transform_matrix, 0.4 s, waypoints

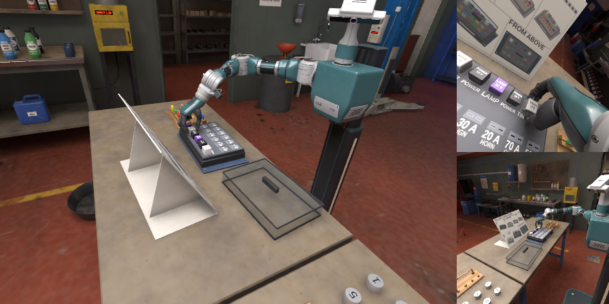R 627 -213 62, 0 2 -100, 100 0 0, 27, tips 14 24 124, 24 67 126, 6 67 125, -10 43 56, -21 42 51. Base. Camera 940 694 545, -41 -74 -53, -89 46 5
matrix: -0.002 1.000 0.003 0.627 1.000 0.002 0.018 -0.213 0.018 0.003 -1.000 0.062; gripper: 0.027; thumb: 0.014 0.024 0.124; index: 0.024 0.067 0.126; middle: 0.006 0.067 0.125; ring: -0.010 0.043 0.056; little: -0.021 0.042 0.051
base: 0.000 0.000 0.000

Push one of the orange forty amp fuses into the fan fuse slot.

matrix: -0.002 1.000 0.004 0.624 1.000 0.002 0.018 -0.227 0.018 0.004 -1.000 0.088; gripper: 0.030; thumb: 0.014 0.023 0.124; index: 0.024 0.068 0.126; middle: 0.006 0.068 0.125; ring: -0.010 0.042 0.056
